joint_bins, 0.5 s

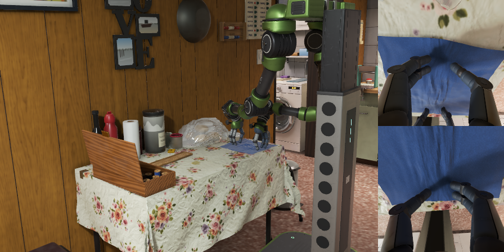R joints -6 -16 112 39 -87 103, 362 -123 17, 0 -1 -100, -10 -99 1, 38, tips 0 -28 145, 12 26 147, -12 29 147. L joints -32 28 58 38 -70 108, 537 -143 17, 0 0 -100, -10 -100 0, 37, tips 0 27 145, 12 -27 146, -12 -27 146. Torso joints 634. Base. Camera -733 1790 647, 64 -74 -22, -76 -65 -3

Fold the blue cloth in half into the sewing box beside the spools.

128 128 128 128 128 128 46 128 133 128 128 123 128 128 125 128 128 128 128 128 128 128 44 128 124 128 128 132 128 128 132 128 128 128 128 128
